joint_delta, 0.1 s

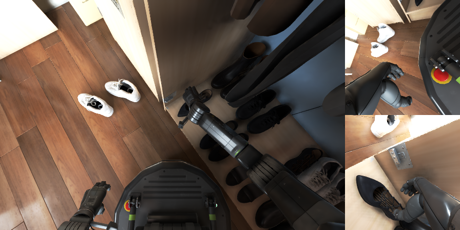R joints 44 13 -49 71 -19 -43 16, 581 -117 109, 25 -44 -86, 79 60 -7, 53, tips 15 13 124, 21 81 125, 4 81 125, -13 82 122, -27 84 109. L joints -40 12 4 122 -1 -34 8, 112 288 169, -33 12 -94, -94 1 33, 63, tips 15 -8 124, 21 -86 125, 4 -86 125, -13 -86 122, -27 -88 110. Torso joints 7. Base. Head 0 46. Camera 312 0 870, 23 0 -97, 0 -100 0

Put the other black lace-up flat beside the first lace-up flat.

R496512501551519462480501t500499500i500500500m500500500r500500500l500499500 L500500500500500500500501t500500500i500500500m500501500l499498499 B500500500
